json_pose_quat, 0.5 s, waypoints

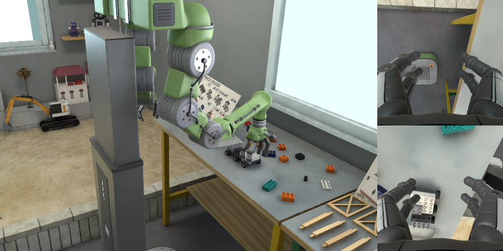R 454 -121 85, 0 1 -100, -98 -20 -1, 87, tips 18 -52 146, 18 52 146, -18 51 147, -18 -50 147. L 238 523 78, 0 0 -100, 100 2 0, 72, tips 18 44 147, 18 -44 146, -18 -43 147, -18 43 147. Base. Camera -450 -1112 798, 46 79 -40, 87 -49 2
{"right": {"position": [0.454, -0.121, 0.085], "rotation": [0.005, -0.774, 0.633, 0.002], "gripper": 0.087, "thumb": [0.018, -0.052, 0.146], "index": [0.018, 0.052, 0.146], "middle": [-0.018, 0.051, 0.147], "ring": [-0.018, -0.050, 0.147]}, "left": {"position": [0.238, 0.523, 0.078], "rotation": [0.001, 0.702, 0.712, -0.001], "gripper": 0.072, "thumb": [0.018, 0.044, 0.147], "index": [0.018, -0.044, 0.146], "middle": [-0.018, -0.043, 0.147], "ring": [-0.018, 0.043, 0.147]}, "base": [0.000, 0.000, 0.000]}

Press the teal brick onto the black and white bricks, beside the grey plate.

{"right": {"position": [0.436, -0.221, 0.048], "rotation": [0.002, -0.806, 0.592, 0.000], "index": [0.018, 0.052, 0.147], "ring": [-0.018, -0.051, 0.147]}, "left": {"rotation": [0.001, 0.702, 0.712, 0.000], "middle": [-0.018, -0.044, 0.147], "ring": [-0.018, 0.044, 0.147]}}
